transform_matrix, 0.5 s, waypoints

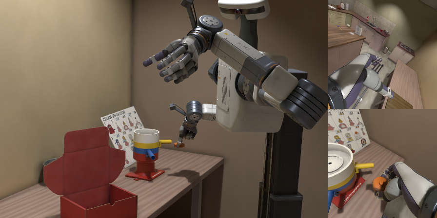R 181 -513 168, 32 -12 -94, -38 -93 0, 31, tips 15 14 124, 15 74 126, 6 45 62, -10 43 56, -22 42 51. L 447 512 625, 87 16 -46, 19 -98 1, 96, tips 15 12 123, 21 -106 124, 4 -106 125, -13 -107 122, -28 -104 102. Base. Camera 596 1618 723, -15 -97 -18, -99 15 3
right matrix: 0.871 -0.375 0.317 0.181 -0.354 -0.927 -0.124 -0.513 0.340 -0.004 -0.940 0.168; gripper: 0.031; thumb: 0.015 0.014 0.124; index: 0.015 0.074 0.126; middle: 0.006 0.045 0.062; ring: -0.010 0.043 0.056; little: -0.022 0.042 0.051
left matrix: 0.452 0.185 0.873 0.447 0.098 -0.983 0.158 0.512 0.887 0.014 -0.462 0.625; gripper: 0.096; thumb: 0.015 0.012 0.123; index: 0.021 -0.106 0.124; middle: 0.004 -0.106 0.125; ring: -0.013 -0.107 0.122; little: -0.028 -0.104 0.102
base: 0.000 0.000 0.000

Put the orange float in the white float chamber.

right matrix: 0.911 -0.249 0.328 0.234 -0.234 -0.968 -0.086 -0.557 0.339 0.001 -0.941 0.248; gripper: 0.016; thumb: 0.015 0.028 0.122; index: 0.016 0.060 0.123; middle: 0.006 0.044 0.063
left matrix: 0.452 0.186 0.872 0.448 0.098 -0.983 0.158 0.512 0.887 0.014 -0.462 0.626
